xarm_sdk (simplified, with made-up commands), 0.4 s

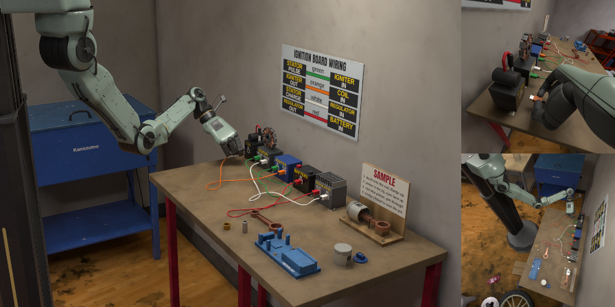R 610 350 29, 42 9 -90, 24 -97 2, 1, tips 22 43 128, 24 70 130, 8 54 75, -13 52 67. Base. Camera 217 -1505 734, 18 92 -35, 98 -19 0
arm.set_servo_cartesian([609.6, 349.7, 29.4, 178.7, -25.6, 14.7])
arm.set_gripper_position(4)
arm.move_thumb(22.2, 42.7, 128.0)
arm.move_index(24.2, 70.2, 130.5)
arm.move_middle(8.1, 54.5, 75.4)
arm.move_ring(-13.4, 51.7, 66.9)
base.move(0.0, 0.0, 0.0)

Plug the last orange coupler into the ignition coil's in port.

arm.set_servo_cartesian([616.8, 352.0, 29.1, 178.7, -25.0, 17.8])
arm.set_gripper_position(0)
arm.move_thumb(26.5, 63.0, 116.8)
arm.move_index(28.9, 49.8, 117.2)
arm.move_middle(8.2, 54.5, 75.3)
arm.move_ring(-13.3, 51.4, 67.2)
base.move(0.2, 0.0, 0.0)
